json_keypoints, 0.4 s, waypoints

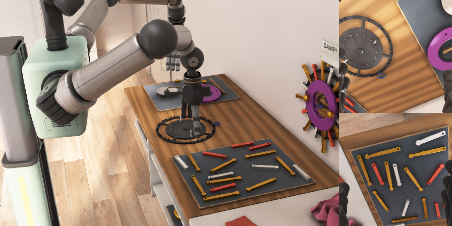R 479 -74 242, 0 0 -100, 0 100 0, 126, tips 0 -75 145, 23 74 147, 0 74 147, -23 74 147. L 509 494 267, 0 0 -100, 47 88 0, 126, tips 0 76 145, 23 -74 147, 0 -74 147, -23 -74 147. Base. Camera 261 -1416 939, 9 90 -43, 99 -12 -4
{"right": {"points": [479.5, -73.3, 361.9, 479.2, -146.7, 242.1, 479.3, -0.6, 241.7], "thumb": [0.0, -75.3, 145.1], "index": [23.0, 73.6, 146.8], "middle": [0.0, 73.6, 146.8], "ring": [-23.0, 73.6, 146.7]}, "left": {"points": [509.2, 493.8, 387.3, 543.7, 558.0, 267.2, 474.9, 429.1, 267.5], "thumb": [0.0, 75.7, 144.9], "index": [23.0, -74.1, 146.5], "middle": [0.0, -74.1, 146.5], "ring": [-23.0, -74.1, 146.5]}, "base": [0.0, 0.0, 0.000]}

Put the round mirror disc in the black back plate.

{"right": {"points": [479.6, -73.8, 361.8, 479.4, -147.0, 242.0, 479.5, -0.9, 241.7]}, "left": {"points": [526.5, 539.6, 387.5, 509.2, 610.6, 267.5, 545.4, 469.0, 267.5]}}
